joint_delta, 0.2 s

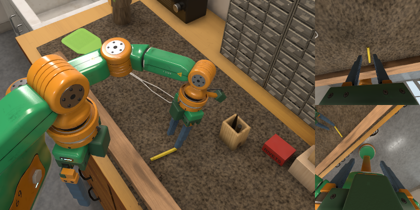R joints 158 -6 -119 58 -17 105 -125, 279 15 300, 0 0 -100, 0 -100 0, 80. L joints 98 45 -98 60 -73 101 51, 394 261 67, -21 -14 -97, 57 -82 -1, 34. Torso joints 823. Camera 432 -201 790, -11 61 -78, 99 17 -1

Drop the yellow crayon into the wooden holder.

R499499500499500501500500 L499503499507498497504500
